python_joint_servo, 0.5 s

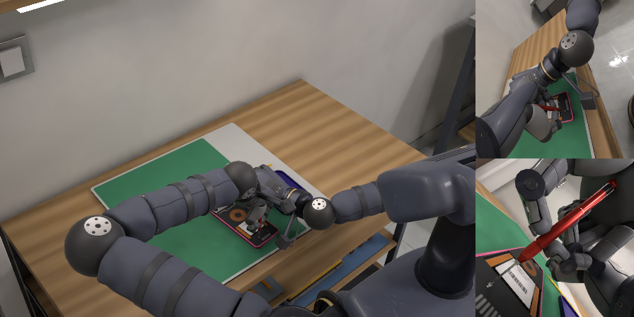R joints 69 24 -96 102 -26 -50 85, 608 68 836, 73 25 -64, 46 51 73, 0, tips 35 65 102, 21 42 64, 5 40 64, -10 38 59, -22 38 55. L joints 102 43 -106 118 79 -52 27, 472 81 852, -4 11 -99, -61 78 11, 0, tips 18 -37 106, 19 -57 108, 7 -44 65, -10 -43 58, -22 -41 53. Torso joints 564. Base. Camera -283 470 1796, 69 -31 -66, -39 -92 2
right.servo_j([1.203, 0.423, -1.682, 1.774, -0.445, -0.872, 1.481])
right.gripper.move(0.000)
right.move_thumb(0.035, 0.065, 0.102)
right.move_index(0.021, 0.042, 0.064)
right.move_middle(0.005, 0.040, 0.064)
right.move_ring(-0.010, 0.038, 0.059)
right.move_little(-0.022, 0.038, 0.055)
left.servo_j([1.779, 0.755, -1.843, 2.057, 1.375, -0.907, 0.465])
left.gripper.move(0.000)
left.move_thumb(0.018, -0.037, 0.106)
left.move_index(0.019, -0.057, 0.108)
left.move_middle(0.007, -0.044, 0.065)
left.move_ring(-0.010, -0.043, 0.058)
left.move_little(-0.022, -0.041, 0.053)
torso.move(0.564)
base.move(0.000, 0.000, 0.000)

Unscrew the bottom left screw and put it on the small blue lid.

right.move_thumb(0.034, 0.065, 0.102)
right.move_index(0.021, 0.042, 0.065)
right.move_little(-0.022, 0.037, 0.055)
left.servo_j([1.791, 0.751, -1.860, 2.058, 1.370, -0.897, 0.481])
left.move_thumb(0.019, -0.041, 0.103)
left.move_index(0.019, -0.053, 0.106)
left.move_middle(0.007, -0.044, 0.064)
left.move_ring(-0.010, -0.043, 0.057)
left.move_little(-0.022, -0.041, 0.052)
